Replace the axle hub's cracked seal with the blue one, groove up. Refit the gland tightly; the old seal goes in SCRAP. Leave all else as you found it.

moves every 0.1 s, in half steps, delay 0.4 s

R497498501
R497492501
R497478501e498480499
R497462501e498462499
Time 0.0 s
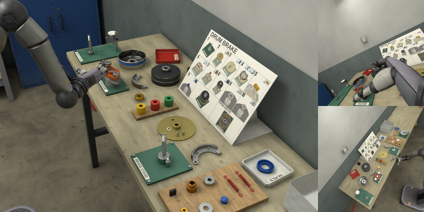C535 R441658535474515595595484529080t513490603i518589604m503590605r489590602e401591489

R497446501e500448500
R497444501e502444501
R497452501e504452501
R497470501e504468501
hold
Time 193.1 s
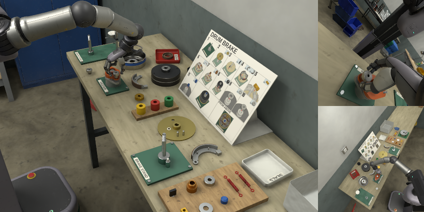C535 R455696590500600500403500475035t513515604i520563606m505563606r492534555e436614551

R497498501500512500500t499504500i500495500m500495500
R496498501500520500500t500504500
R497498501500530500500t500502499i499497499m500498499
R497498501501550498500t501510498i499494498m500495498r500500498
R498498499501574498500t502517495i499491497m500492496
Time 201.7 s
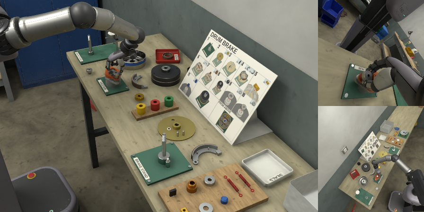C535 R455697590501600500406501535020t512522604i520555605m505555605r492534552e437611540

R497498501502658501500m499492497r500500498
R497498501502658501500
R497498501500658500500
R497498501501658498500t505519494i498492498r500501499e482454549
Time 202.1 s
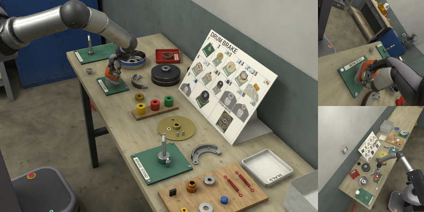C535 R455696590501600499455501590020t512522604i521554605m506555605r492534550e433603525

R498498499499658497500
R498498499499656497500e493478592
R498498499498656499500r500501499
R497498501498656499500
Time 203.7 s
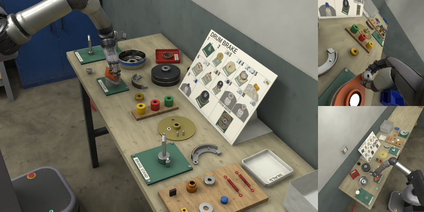C535 R455697589501600500510500401020t513522604i520555605m505554605r492536547e431606561

R497498501500570500500
R497498501500538500500
hold
hold
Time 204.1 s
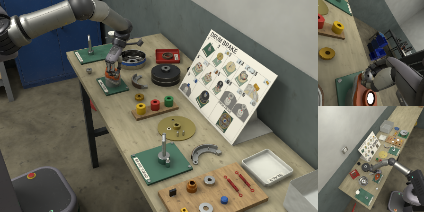C535 R455697590500600500434500425020t513522604i520555605m505554605r492536547e434613558

hold
Rt502519494i498490497m500493498
Rt501510498i499495499m500497499
Rt501500500i501500500m500499500
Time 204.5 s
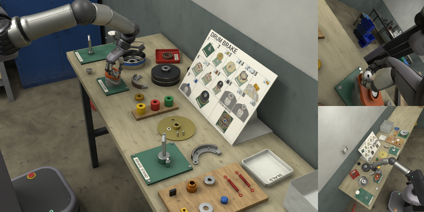C535 R455697590500600500418500443020t513522604i520555605m505554605r492536547e435614556

Rt500498500i500501500m500501500
Rt500498500i500503500m500503500
Rt500497500i499504500m500504500
Rt500493500i500508500m500508500r500499502
Rt500491500i500511500m500511500r500499504
Rr500498505
Rr500499505
Rr500499504
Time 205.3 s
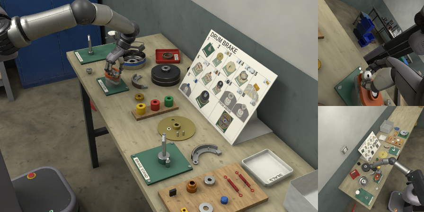C535 R455697590500600500418500443028t513518605i520559606m505559605r492536547e435614556

Rr500500503
hold
R498490499
R498476499
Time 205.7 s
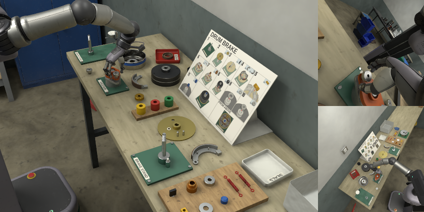C535 R455697590500600500418500443045t513510605i520569606m505568605r492534553e435614556

R489460509500478500500
R470450526500438500500
R454454544500398500500
R441468557498370499500
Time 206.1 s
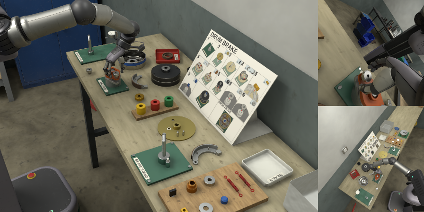C535 R455695590500600500418500442046t513510604i520569606m505569605r492534555e435614556

R438484560498358499500
R439494558498352499500
R443498553500350500500
R446498550500350500500
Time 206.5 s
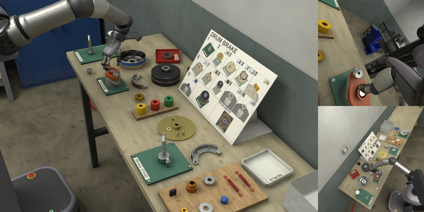C535 R450689595500600500451500413046t513510604i520569606m505569605r492534555e431607561

R448498548500350500500
R448498548498352499500
R448498548498352499500
R448500548500352500500
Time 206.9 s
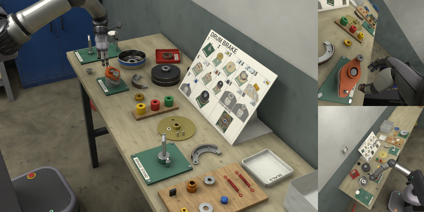C535 R441688604500600500531500405046t513510604i520569606m505569605r492534555e425600567

R448500548500352500500
R449500546500352500500
R448500548500350500500
R448506548500350500500
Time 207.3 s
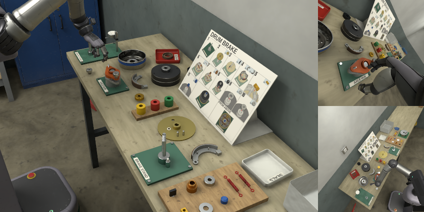C535 R433688612501600500591499459046t513510604i520569606m505569605r492534555e421593567

R450518549500350500500
R453534546500352500500
R463556536500354500500
R475578525500356500500
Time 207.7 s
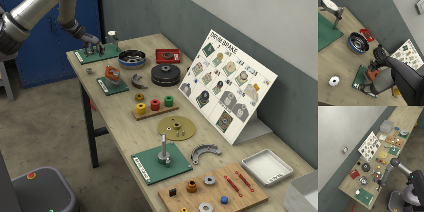C535 R425689619500600500592500539046t513510604i520569606m505569605r492534555e421589562

R486586512500380500500
R494578504500418500500
R500558500500458500500
hold
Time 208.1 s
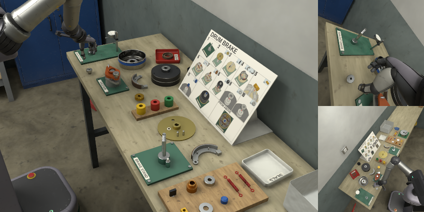C535 R418696626500600500534500594046t513510604i520569606m505569605r492534555e426595558

hold
hold
R499500502500500500500
hold
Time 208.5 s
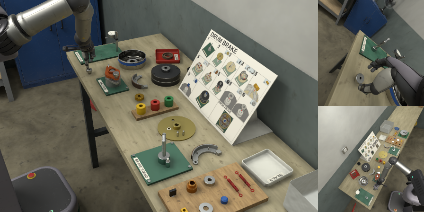C535 R418707626500600500498500600046t513510604i520569606m505569605r492534555e431605558

hold
R496512499t500504500i499496500m500496500
R496526499t500505500i499498500m500498500
R496536499t500503500i500497500m500497500
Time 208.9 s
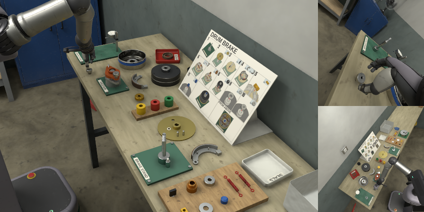C535 R418707627500600500498500600046t513510604i520569606m505569605r492534555e431605558

R498538499t500505499i500497499m500497499e516544497
R498528499t500512498i500493499m500494499r500500498
R498516499t499500500i500499500m501500500r500500501
Rr500500501
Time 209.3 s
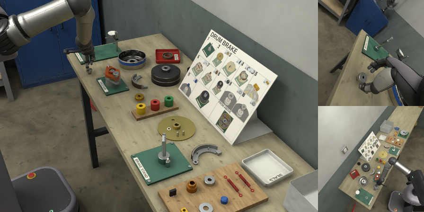C535 R418710626500600500498500600040t513513605i520566606m505566605r492534555e432608559

Rt500494501m500502501r500500501
hold
Ri500501500
Rt500506500i500495500m500495500
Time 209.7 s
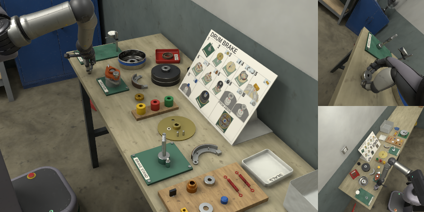C535 R418714626500600500497500600034t512517604i520563605m506564605r492534556e434612558

Rt500506500
Ri500495500m500495500
Rt500504500i500495500m500495500
Rt500504500i500495500m500495500
Rt500504500i500495500m500494500
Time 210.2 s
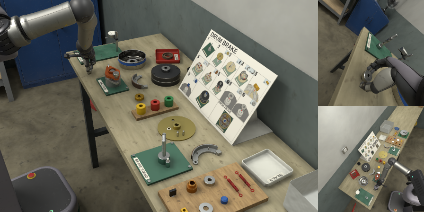C535 R418714626500600500498500600028t513519605i520560605m505560605r492534556e434612558

Rt500503499i500498499m500498499
Rt501510498i499496499m500496498r500500498
Rt501517495i499494498m500494497
Rt501518495i499493498m500493497r500500497
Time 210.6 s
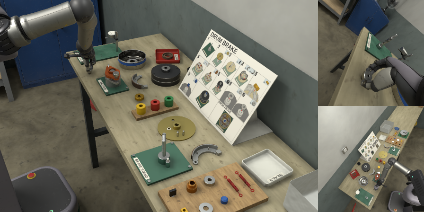C535 R418714626500600500498500600023t513520605i520556606m505556606r492534556e434612558

Rt501518495i499491498m500491497
Rr500500498
Rt502517495r500500498
Ri498491497r500500498
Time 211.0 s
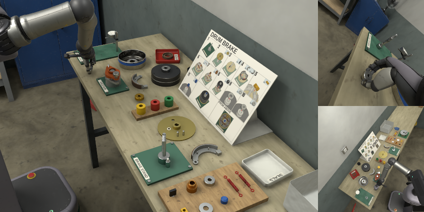C535 R418714626500600500498500600020t513523604i520556605m505556605r492534554e434612558

hold
Rr500500498
hold
hold
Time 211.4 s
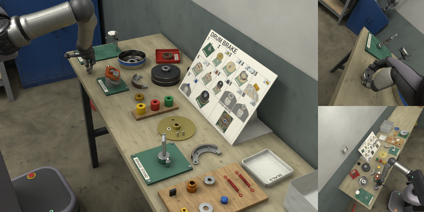C535 R418714626500600500498500600020t512522604i520555605m506556605r492534551e434612558

R497490501r500501498
R497474501
R497446501500482500500
R497412501500450500500
R503390499500412500500t503517495r500501499
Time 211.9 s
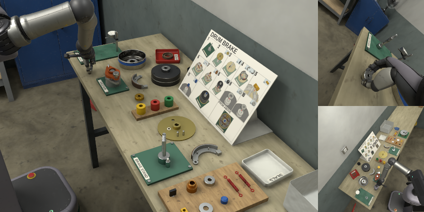C535 R418714626500600500498500600020t512522604i520555605m506556605r492534549e434612558

R511382493500380500500
R529396482498362499500
R550418470498352499500e496502511
R572446460498350499500e507534530
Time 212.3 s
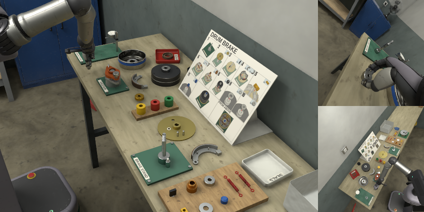C535 R418700627500600501469499595020t513522604i520555605m506556605r492535547e430602557

R584470456498348499500
R594488451498352499500
R599502448498356499500
R587514453497376501500
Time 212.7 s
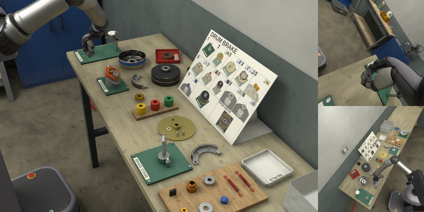C535 R424688623500600501415500553020t514522605i520555605m506555605r492536547e428599558

R559528467497406501500
R531530483497442501500
R511524493498470499500t500517495
hold
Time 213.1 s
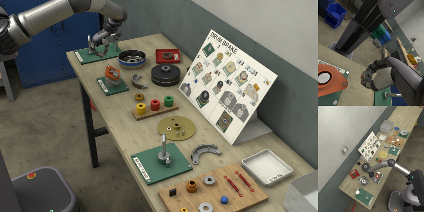C535 R440687615501600501403501477020t514522605i520555605m506555605r492536547e429610567

hold
hold
hold
R498506499
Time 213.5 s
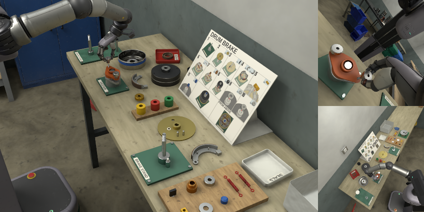C535 R444691613500600500412500453020t513522605i520555605m506555605r492536547e429615571

R500514500
R498522499
R498524499500502500500
R496518499500512500500
R497508501503526499500
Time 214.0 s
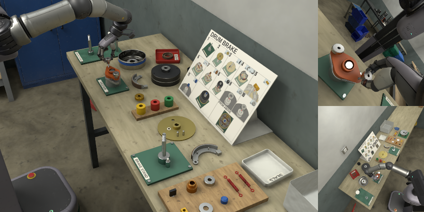C535 R444693613500600500412500452020t513522604i520555605m506555605r492536547e429616572

R498502499503552499500
R498500499501578498500
R497500501500608500500
R497500501500632500500
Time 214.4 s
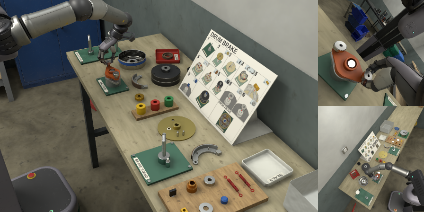C535 R444696613500600499411500455020t512522604i520555605m506555605r492536547e429618571

R497500501502650501500t503517495i499492498
R497500501502656501500
R497500501502660501500e499436407
R497500501501660503500
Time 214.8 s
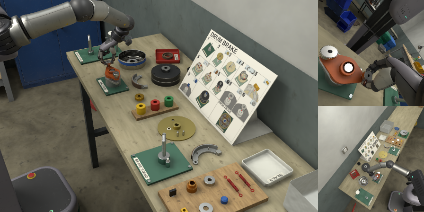C535 R444696613501600500400501497020t512522604i520555605m506555605r492536547e433614562

R497498501502660501500
R497500501502658501500
R497500501500658500500
R497500501500658500500e472458527
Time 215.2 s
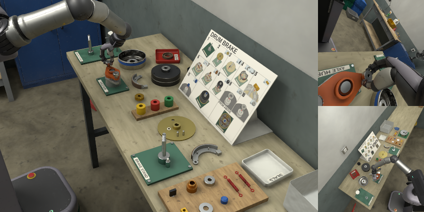C535 R444696613501600500433500574020t512522604i520555605m506555605r492536547e434604547

R499500502500658500500t504518495m499492497
R498500499500658500500
R500500500498658499500e469488595
R497500501499658497500t505519494
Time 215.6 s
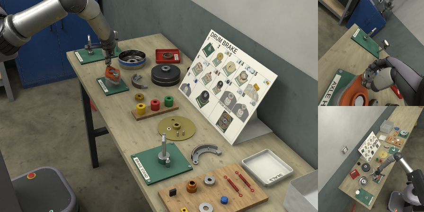C535 R444696613500600500514500599020t512522604i520554605m506555605r492536547e429595544

R497500501499658497500
R497500501499658497500
R497500503500660500500t502518495
R497498503500660500500
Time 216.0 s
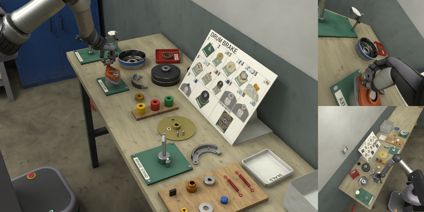C535 R444696613499600501586500552020t513522605i520554605m505555605r492536547e425592557

R497498503500658500500
R497496503500658500500
R497496503502658501500
R497494503502658501500
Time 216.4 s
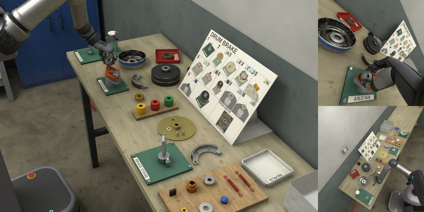C535 R444696613501600501594500467020t514521605i520555605m505554605r492536547e422598571

R499494504502658501500t502519494m500494498
R499494504502656501500
R499494504502638501500
R499494502502612501500
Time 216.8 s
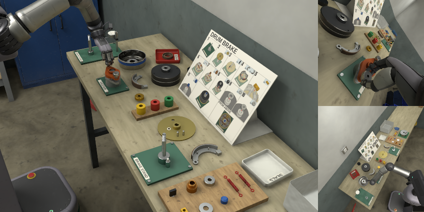C535 R444696613501600500524500403020t514521605i520554605m505554605r492536547e423608577

R499494502500572500500
hold
hold
hold
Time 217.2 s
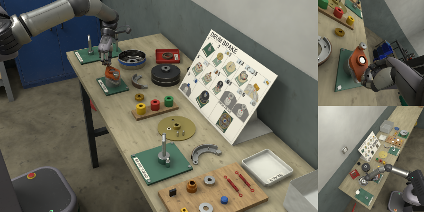C535 R444696613500600500448500415020t513522604i520555605m505555606r492536547e427617575

hold
R498496499502492501500t502513496i499493498m500494497
R498500499500482500500t501504499i499498499m500498499
R498500499501458498500t500499500i500501500m500501500
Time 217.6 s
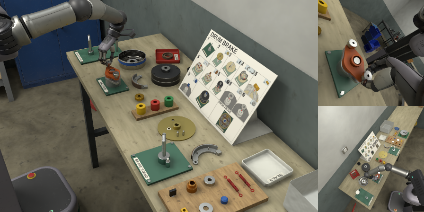C535 R444696613500600499435500424020t513522604i521555605m505555606r492536547e427619575

R498500499501434498500t500498500i500502500m500502500
R498498499501398498500t500497500i500503500m500503500e477462518
R497498501500370500500t500496500i500504500m500504500
R497498501498350499500t500494500i500505500m500506500r500499504
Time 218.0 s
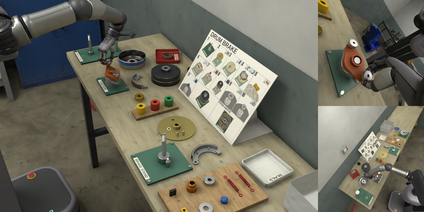C535 R444696613500600500439500421022t513522604i520556605m505556606r492536547e427619575

R496498501498344499500t500496500r500498505
R496498499498340499500t500498500m500502500r500498505
R498498499498340499500i499501500r500499505
R498498499498340499500
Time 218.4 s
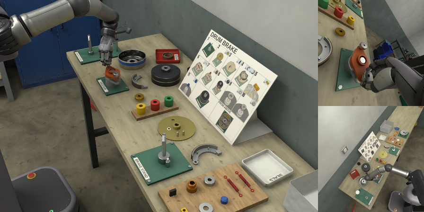C535 R444696613500600501490501400029t513518604i521560606m505560606r492536547e424612577

R496498499498340499500
R496498501498340499500t500501500r500500501
R494498500499340502500
R494498500499340502500
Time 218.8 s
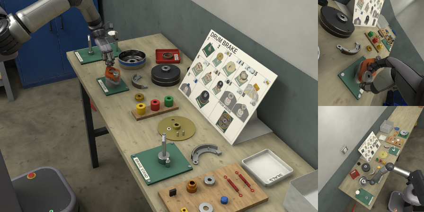C535 R444696613501600500571500429035t513515604i520563606m505563606r492533553e422601573

R494498500499340502500
R494500500500338500500
R496500501501338498500
R496500499501338498500
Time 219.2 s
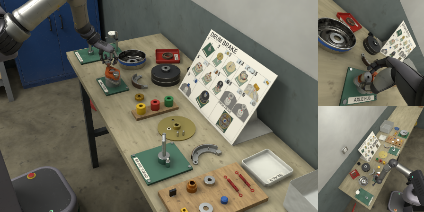C535 R444696613500600500599500511035t513516604i520563606m505563606r492533555e423593561

R501498498501340498500
R501500496498340499500e530548474
R501500496498340499500
R501500496498340499500
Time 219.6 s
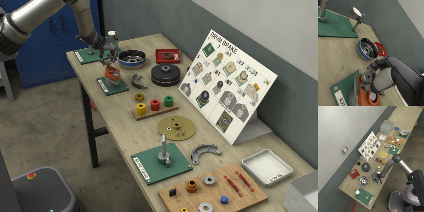C535 R443696614500600501544500590035t513516604i520563606m505563606r492533555e428593546

R499498497500340500500e521566559
R499498497500340500500
R496498499497338501500
R494498500497338501500
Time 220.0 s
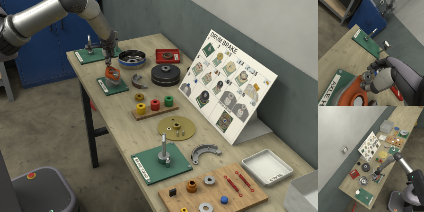C535 R444696613501600500458500591035t513516604i520563606m505563606r492533555e433602544

R496498501497344501500
R496496501497362501500
R496496501497390501500
R496496499500428500500
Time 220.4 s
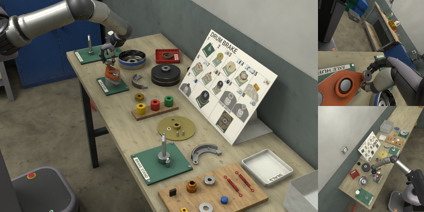C535 R444696613501600500406501534035t513516604i520563606m505563606r492533555e434612558

R496498499
R498498499500486500500
hold
hold
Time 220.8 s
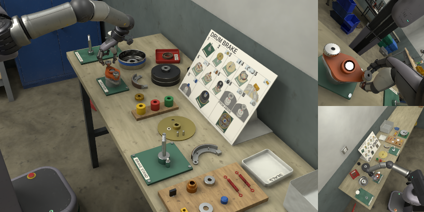C535 R444696613500600500408500462035t513516604i520563606m505563606r492533555e429618571

hold
R496498499500504500500t500505500i500494500m501494499
R496498499500506500500
R496498499500508500500t500505500i500494500m500494500
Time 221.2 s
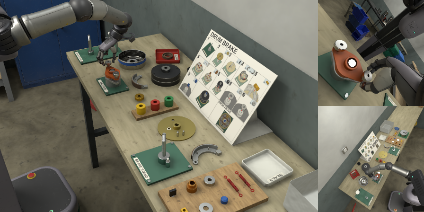C535 R444696613500600500412500452035t513516604i520563606m505563606r492533555e429618572

R498498499500512500500t500504500i500495500m500495500
R498498499500520500500t499500500i500499500m499500500
R498498499500530500500t500507499i500496499m500498499
R498500499500550500500t501514496i499493497m500495497r500500498
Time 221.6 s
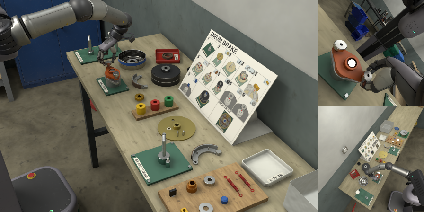C535 R444696613500600500411500454026t513520604i520558606m506558605r492533555e429618571

R498500499501574498500t502516496i499493498m500493498
R498498499501606498500t502511497i499494498m500495498r500500497
R496498501500630500500t503510497
R496498501502648501500t503511497r500500498
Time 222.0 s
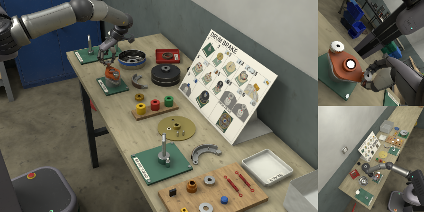C535 R444696613500600500407500464022t512521605i520556605m505556605r492533555e430617569

R497498501502654501500t503513496i499493498r500500498
R497498501502658501500t503515496m500495498r500500498
R497498501502658501500t503516495i499492498m500494498r500500498
R496498501502658501500r500501498
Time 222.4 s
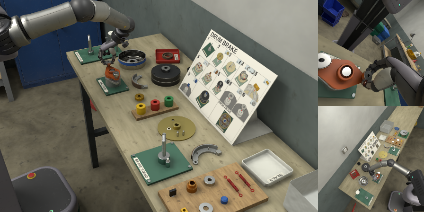C535 R444696613501600500405501531021t512522604i520555605m505555604r492533552e434612557

R496498501502658501500t503517495
R497498501502658501500t504517495r500501499
R497498501500658500500e466452539
R497498501500658500500
